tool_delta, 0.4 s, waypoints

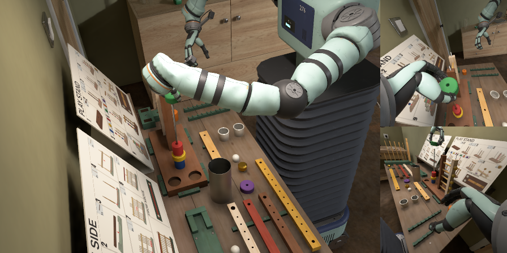R -20 680 1201, 43 82 -39, -68 0 -74, 56, tips 13 5 104, 18 74 105, 3 74 105. L -105 565 819, 32 89 33, 73 0 -69, 37, tips 13 -11 105, 17 -61 106, 3 -60 105. Base. Camera 882, -6 64 77, 100 9 0

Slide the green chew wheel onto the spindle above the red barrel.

R500500500500500500501t500499500i500499500m500500500 L446496591502497501485t500488499i500509498m500503499 B500500500
